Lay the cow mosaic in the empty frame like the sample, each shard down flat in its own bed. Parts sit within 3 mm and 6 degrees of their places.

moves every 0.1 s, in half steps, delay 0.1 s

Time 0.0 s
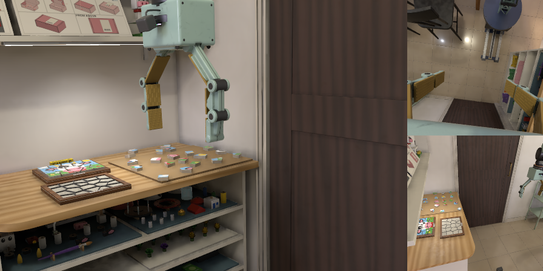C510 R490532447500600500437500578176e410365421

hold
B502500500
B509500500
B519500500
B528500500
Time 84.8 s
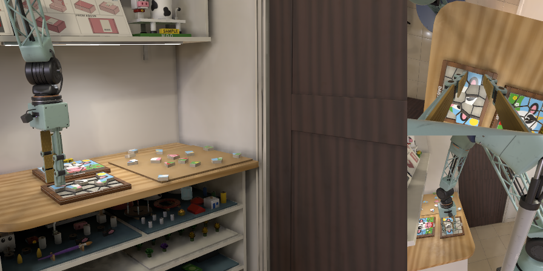C510 R381587582500600500432500573054e376400523

R571484557500510500500
R592486576500514500500
R602494584500516500500
R604498588500516498503
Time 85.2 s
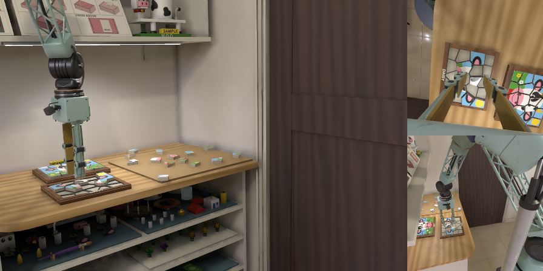C510 R399584597499600499439500579054e386405528

R606502587502516498500
R606502585504516497500
R606500585503516495500
R604502588503516495500
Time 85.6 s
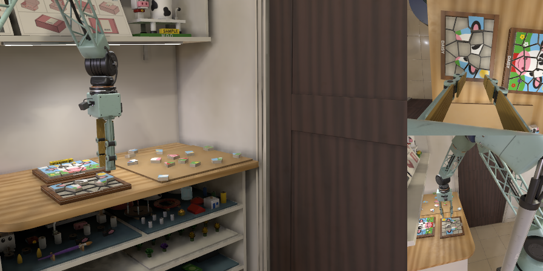C510 R421584615498600498448501586057e399415537

R607502589503516495500
R606502587503518495500
R606500587505518495500
R606502587505516495503
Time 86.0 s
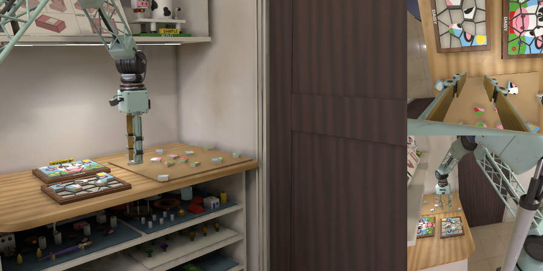C510 R443584634499600498460501592057e411429546

R606502587506516497500
R605506590504516497500
R604508588503516495500
R595514581505514495500
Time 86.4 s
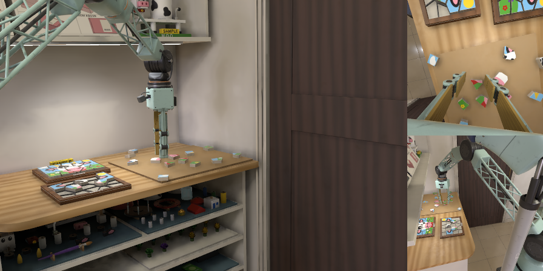C510 R466584652498600497471502596060e424449557

R583518569505512495500
R560518553505510495500
R538514534
R519506519506502497500
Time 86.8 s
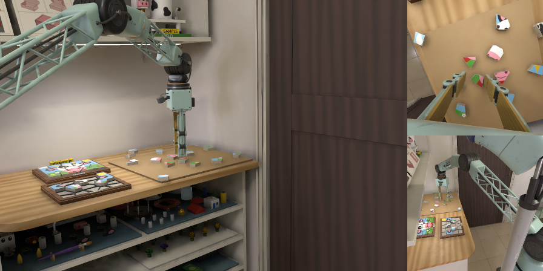C510 R480587663499600498477501597060e431466563

hold
hold
hold
hold
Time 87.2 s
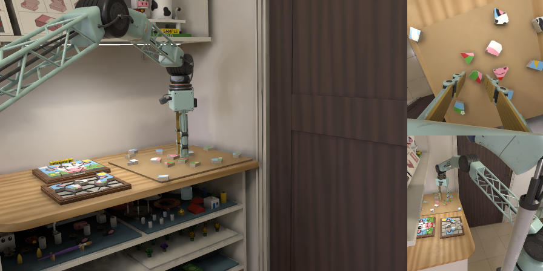C510 R480587664500600500478500597060e431466563

R500500500
hold
R502500502
hold
hold
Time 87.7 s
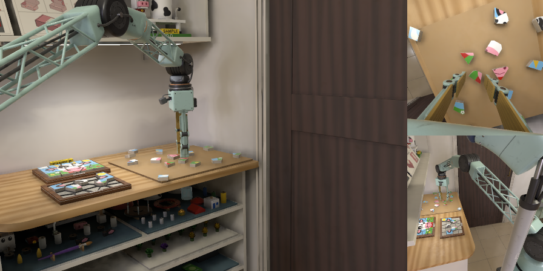C510 R480587664500600500478500597060e432466563

hold
R498512500
R496522499
R498528498
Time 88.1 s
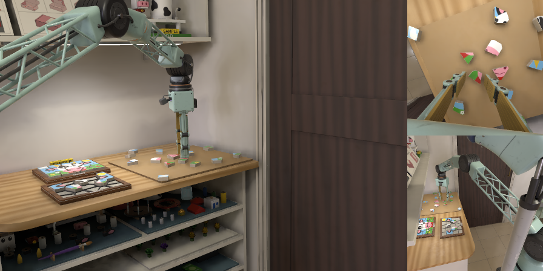C510 R480590664500600500478500597060e432467563

R500520498
R500514500
hold
R500502500
